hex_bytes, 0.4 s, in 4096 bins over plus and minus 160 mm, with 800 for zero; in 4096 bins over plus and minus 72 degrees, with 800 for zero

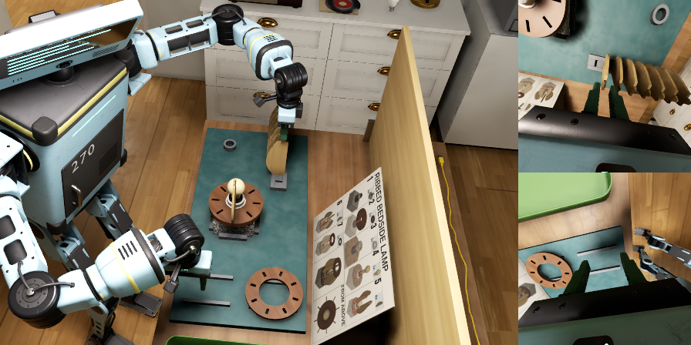R -116 1121 640, 1 100 1, -100 1 7, 56. L 126 1062 1123, -1 100 0, 7 0 100, 17. Base. Camera 1282, 4 74 67, 100 -5 0

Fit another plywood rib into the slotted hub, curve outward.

8008008008008008007E580480897A800800800D78800800800
